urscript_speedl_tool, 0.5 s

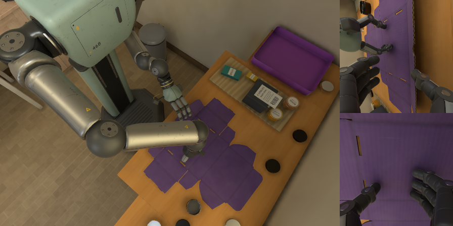R 99 937 172, 2 100 0, 60 -1 80, 58, tips 0 -39 144, 23 38 146, 0 36 146, -23 33 146. L 56 871 333, 41 63 -65, -35 77 53, 57, tips 0 36 145, 23 -39 147, 0 -39 147, -23 -39 147. Base. Camera 957, 0 93 36, 100 0 0

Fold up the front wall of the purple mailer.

speedl(in_tool([-0.001, 0.000, 0.001, 0.00, 0.00, 0.00]), a=5) # right
rq_move(168) # right
set_thumb([0.000, -0.005, 0.001]) # right
set_index([0.000, 0.000, 0.000]) # right
set_middle([0.000, 0.003, -0.001]) # right
set_ring([0.000, 0.003, 0.000]) # right
speedl(in_tool([-0.010, -0.070, 0.029, 0.02, 0.32, 0.26]), a=5) # left
rq_move(144) # left
set_thumb([0.000, 0.015, 0.002]) # left
set_index([0.000, 0.000, 0.000]) # left
set_middle([0.000, 0.000, 0.000]) # left
set_ring([0.000, 0.000, 0.000]) # left
set_base([0.000, 0.000, 0.000])
